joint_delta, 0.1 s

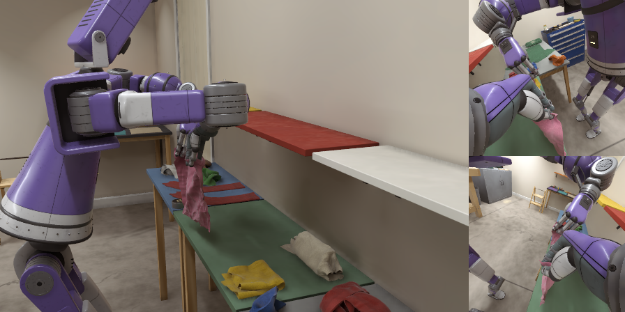R joints 112 34 -97 116 113 -50 -10, 318 41 287, -28 0 -96, 3 100 -1, 0, tips 14 40 123, 20 53 125, 4 54 124, -13 52 122. L joints 127 71 -116 117 131 -68 -51, 318 199 286, -27 1 -96, 0 100 1, 0, tips 15 -38 126, 23 -50 126, 4 -49 126, -13 -48 122. Torso joints 492. Base. Camera 17 -1287 605, 31 93 -22, 95 -32 -2

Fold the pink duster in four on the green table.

R485503497515507505518501t502508497i500495498m500498499r501496499 L488514495512510492509500t502483494i497509496m500505498r500501500 B500500500
